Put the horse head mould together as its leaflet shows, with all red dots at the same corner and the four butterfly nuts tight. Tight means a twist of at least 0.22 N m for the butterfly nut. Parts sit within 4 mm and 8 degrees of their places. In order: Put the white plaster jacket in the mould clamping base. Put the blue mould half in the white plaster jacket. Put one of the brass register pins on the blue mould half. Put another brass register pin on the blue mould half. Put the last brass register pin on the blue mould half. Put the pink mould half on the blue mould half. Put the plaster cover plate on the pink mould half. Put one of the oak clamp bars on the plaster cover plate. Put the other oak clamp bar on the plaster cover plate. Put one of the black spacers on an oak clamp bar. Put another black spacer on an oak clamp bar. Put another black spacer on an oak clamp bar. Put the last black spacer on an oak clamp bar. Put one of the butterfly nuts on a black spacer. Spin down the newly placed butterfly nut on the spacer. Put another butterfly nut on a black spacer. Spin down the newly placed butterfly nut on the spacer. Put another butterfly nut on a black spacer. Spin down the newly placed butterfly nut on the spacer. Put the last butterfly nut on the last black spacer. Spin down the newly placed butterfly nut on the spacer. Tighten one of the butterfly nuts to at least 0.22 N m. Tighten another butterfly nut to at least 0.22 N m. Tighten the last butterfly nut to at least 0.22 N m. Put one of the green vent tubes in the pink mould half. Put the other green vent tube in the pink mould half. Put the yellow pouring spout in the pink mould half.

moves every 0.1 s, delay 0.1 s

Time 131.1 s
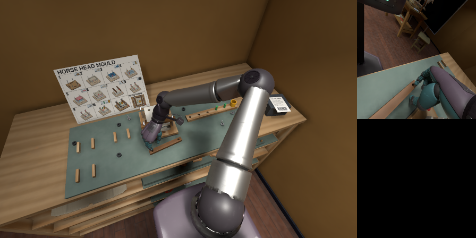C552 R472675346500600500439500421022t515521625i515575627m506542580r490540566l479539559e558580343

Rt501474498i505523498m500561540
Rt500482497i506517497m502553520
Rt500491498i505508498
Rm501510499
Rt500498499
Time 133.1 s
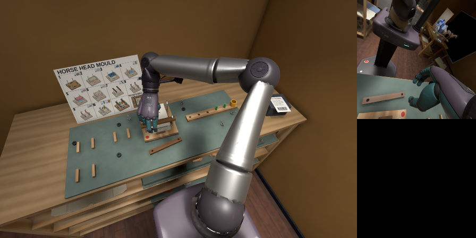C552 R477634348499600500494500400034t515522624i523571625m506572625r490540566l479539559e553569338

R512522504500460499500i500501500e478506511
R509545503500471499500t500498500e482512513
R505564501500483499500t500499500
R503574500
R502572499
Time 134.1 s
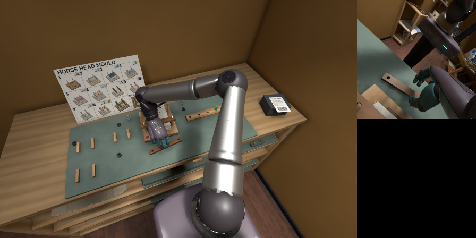C552 R482672350500600500546499411034t515522624i524572625m506571625r490540566l479539559e543586350

hold
hold
hold
R501501498
R501503497
R501505496
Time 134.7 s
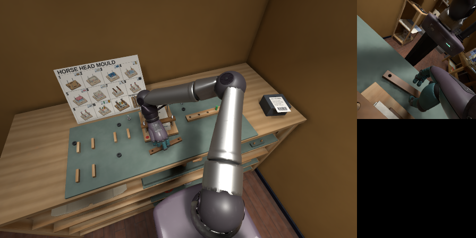C552 R482675350500600500546500411034t515522624i524572625m506571625r490540566l479539559e543588351

R501505496e503506501
R501506496500500501500
R501508498
R501511499
R501512499
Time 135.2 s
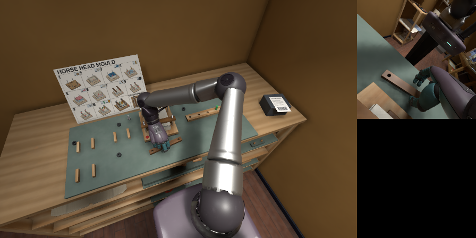C552 R482678348499600500546500411034t515522624i524572625m506571625r490540566l479539559e543590351

R501509499
hold
hold
hold
Rt500504500i500496500m500496500
hold
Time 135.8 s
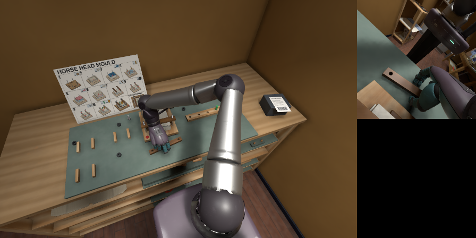C552 R482681348499600500546500411034t515522624i524572625m506571625r490540566l479539559e543591352

Rt500504500i500496500m500495500
Rt500504500i500496500m500495500
Ri500496500m500495500
Rt500503500i500496500m500495500
Rt500504500i500496500m500495500
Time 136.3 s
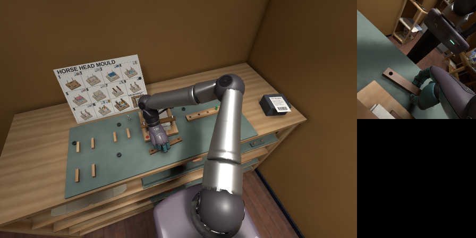C552 R482681348499600500546500411022t515528624i524566625m506564625r490540566l479539559e543591352

Rt500499500i500496500m500501500
Ri500496500m500501500
Rt500504499i500499500m500497499
Rt501512497i499497499m500493498r500501498l500500498
Rt501519495i499495498m500491497r500500497
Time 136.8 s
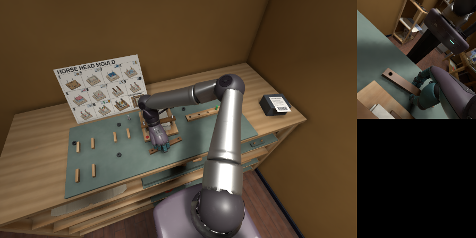C552 R482681348499600500546500411019t515528624i524562626m506562625r490540566l479539559e543591352

R500499499t502519494i499493497m499491496l501500497
R500492499t501518495r500500497
R500483499r500500497l501501497
R501469499t501517495i499492498
R501458499r500500497l500500498
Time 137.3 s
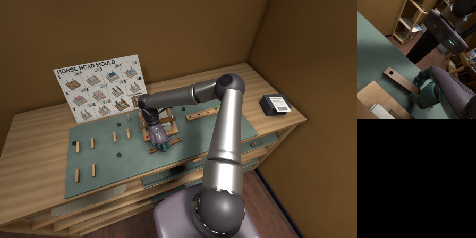C552 R482679348499600500546500411017t515530624i524562625m506562625r490540562l479539556e543590351

R501443501500503500500l500500498e508471487
R500434503500507500500e509469485
R498438510500520500500r500501498l500501498
R497451516500532500500
R495470522500543500500
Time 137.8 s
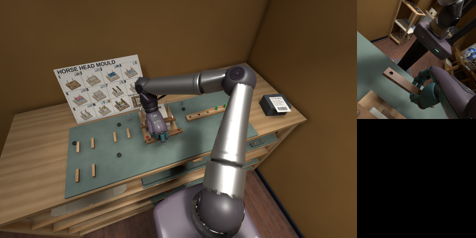C552 R482656350499600500539500408017t515530624i524562625m506562625r490540558l479540553e547578346

R495484524500547500500r499501499l500501499
R495493525500549500500
R495496525500549500500
R495496525500550500500r500501499l500501499
R495496525500550500500e521492486
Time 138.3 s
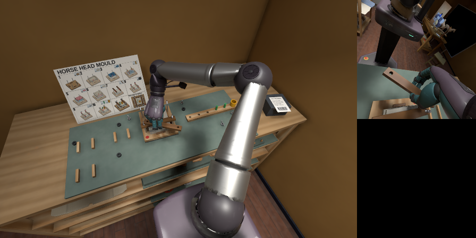C552 R479648360500600500473500404017t515530624i524562625m506562625r490542557l478541551e554573341

R495497525500549501500
R495497525500549501500
R495497525501549501500
R495497524501549500500
R495497524501549500500
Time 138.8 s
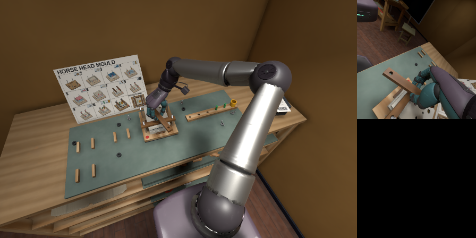C552 R477647371500600500416500446017t515530624i524562625m506562625r490542556l478542551e561568334

R494496524501549500500
R495497525501550501500
R494497525501550500500
R494497524501549500500
R494497524501549500500
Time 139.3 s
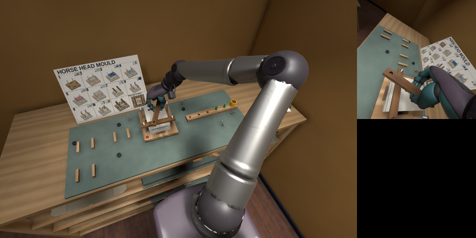C552 R474646382500600499401500515017t515530624i524562625m506562625r490542556l478542551e558555325

R494497524501549500500
R495497524502549500500
R495496523502546500500e424475475
R495496521502543500500e427484478
R496500518502537500500
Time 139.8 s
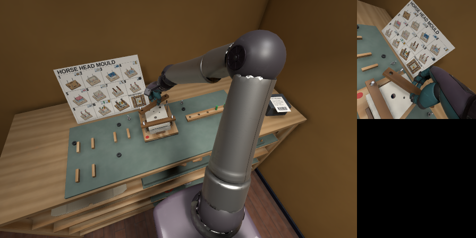C552 R472646392500600499435501576017t515530624i524562625m506562625r490542556l478542551e533541315

R497504515502530499500
R498510509501519499500
R499514504
R501512500t500516495r500501500
R502507499
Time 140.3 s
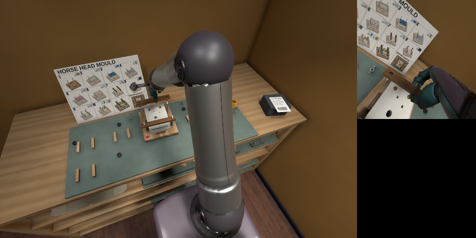C552 R471648398500600500470500595017t515530624i524562625m506562625r490542556l478542551e511540311

hold
R501500499
hold
hold
R501502500
R500504501500499501500
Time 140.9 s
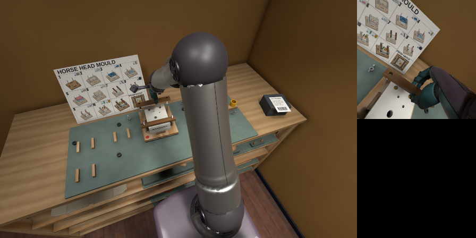C552 R471650398500600500470500595017t515530624i524562625m506562625r490543556l478542551e510541311

R500507501
R501508500
R501510499
R501511499
R501513499
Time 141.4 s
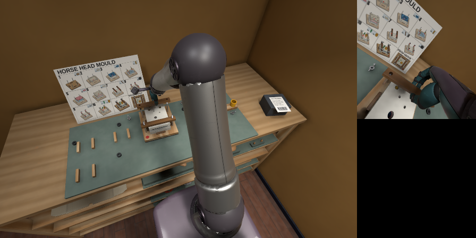C552 R470654399500600500469500595017t515530624i524562625m506562625r490543556l478542551e510542313

R501516499
R501517499
R501517499
R501512499
hold
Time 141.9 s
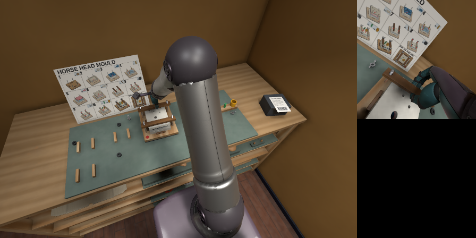C552 R471661398500600500469500595017t515530624i524562625m506562625r490543556l478542551e507545316

hold
hold
Rt500512497i499494498m500493498
Rt500504499i500498499m500498499
Rt500499500i500501500m500501500
Rt500497500i500503500m500503500
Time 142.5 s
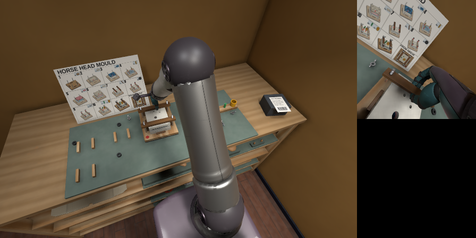C552 R470661398500600500469500595017t515529624i523562625m506562626r490543556l478542551e506546317

Rt500495500i500505500m500505500
Rt500493500i500508500m500509500r500498503l500498504
Ri500506500m500507500r500497504l500499503
Rt500497500m500504500r500498506l501498506
R501498500t500501500r500499503l501499503
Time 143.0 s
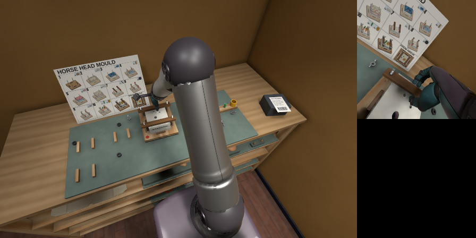C552 R470661398500600500469500595033t515522624i524570625m506570625r490541559l478541553e506546317

R501492500t500501500r500500502
R501485500r500500502l500500502
R501486499500500499500
Rr500500502
R501497499r500500502l500500502
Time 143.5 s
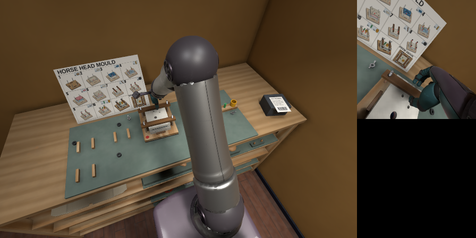C552 R470658399500600500469500595033t515522624i524571625m506571625r490540563l478540557e507544315

Rr500500502
Rr500500502
Rl501499501
Ri500502501m500499499
Rt500492501i499510502m500491494
Rt500480502i496521502m499476477
Rt500472500i494529499m500476462
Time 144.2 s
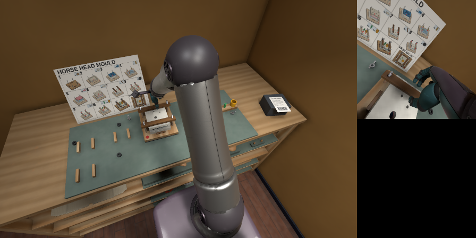C552 R470657399501600500469500595037t515519625i523577627m506566622r490540566l479539560e507544315

Rt500473498i493523497m499484461
Ri496515496m501495472
Rt500491498i497506498
Rm501499494
hold
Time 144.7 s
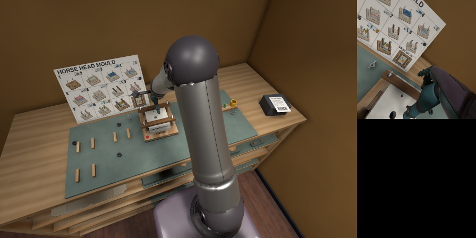C552 R470658399501600500469500595071t515488623i516605624m506544576r490540566l479539560e507544315

R503497500500497501500t500515501i499489501
R506492501500493501500t501516501
R512490503500486500500t500515498i500485499
R518492506500480500500t500509493i500487490
R522495507500475500500t500511485i501485483e573513524
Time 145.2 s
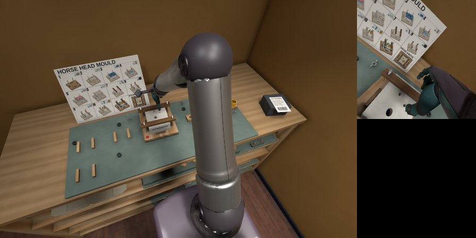C552 R472656399501600500460501592047t515505623i515591624m506543574r490540566l479539560e514544317

R525497509500470501500t501510485i501489485e580522526
R528498510500464501500t501511489i501490492e586533527
R532498512500459501500t500503497i500501501
R537498514500455502500t500504498i500498499m500500498r500500498l500501498
R539497515500452502500t501505499i501496499m499500500r499500500l500500499
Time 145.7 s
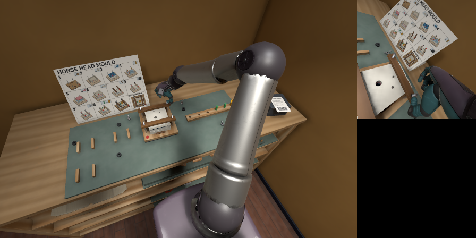C552 R483655403502600500422502562027t516518608i516576610m506543574r490540566l479539560e546553327

R540498515500451502500i501498498m500500501r499500500
R540500514500451501500i501496500m500500501r500500501l500500501
R539503513500451501500t500498500i500499500
R537510512499452500500t499499499i500496499m500500498r500500499l500500499
R533528511499457500500t500499500i500499500m500500499r500500501l501500500
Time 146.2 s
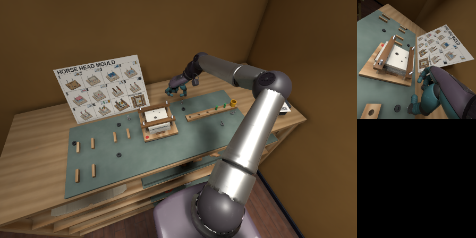C552 R499655410500600501400500496021t517522607i517572608m506543574r490540566l479539560e567578337

R526545508499465500500t500501499i500497499r500500499l500500499
R516556504499478500500t500500501i500500501m500500501r500500501l500500501
R507555501499489499500t500501500
R502545499t500501500i500501500
R499532498
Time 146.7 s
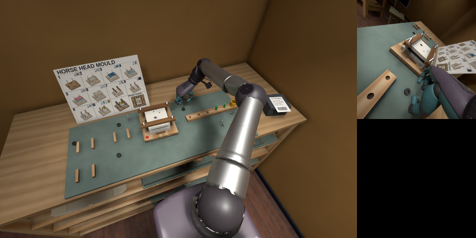C552 R508675413499600500409499458019t517522606i517570608m506543574r490540566l478539560e561600348

R500518498t500501500
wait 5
R499499499
hold
hold
R499499499
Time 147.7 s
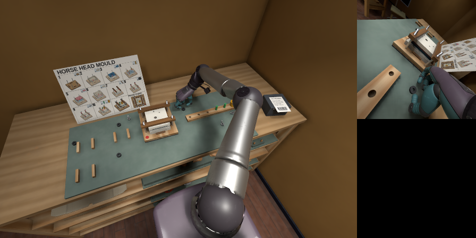C552 R508680413500600500409500458018t517523606i517570607m506543574r490540566l478539560e561602349

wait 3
R499504499
R499509499
R499511499
R500510499
R500509499
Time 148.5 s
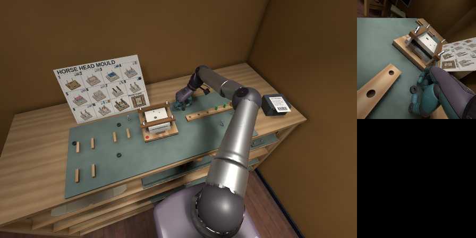C552 R507682413500600500409500458018t517523606i517570607m506543574r490540566l478539560e560604349

R500510499
R500507499
R500504499
hold
hold
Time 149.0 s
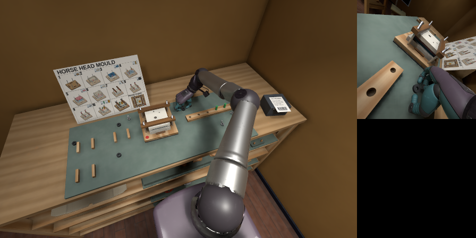C552 R507686413500600500409500458018t517523606i517570607m506543574r490540566l478539560e560606350

Rt501505500i500496501
hold
hold
Ri500495500
Rt500501500i501495500
Rt500497500i501495500
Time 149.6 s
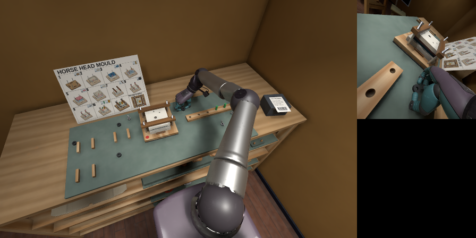C552 R507686413500600500409500458012t517528606i517567608m506543574r490540566l478539560e560606350

Ri501495500
Ri500495500
hold
Ri500496500
Rt500499500i501496500
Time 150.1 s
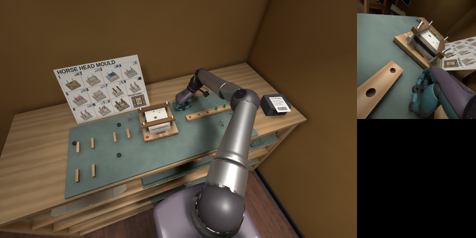C552 R507686413500600500409500458012t517526606i518561607m506543574r490540566l478539560e560606350

Ri501495500
Rt500501500i500499500
Rt500504499i500499499m500500499r500500498l501500499
Rt500505499i500498499m500500497r500500497l501500497
Rt500505499i500497499
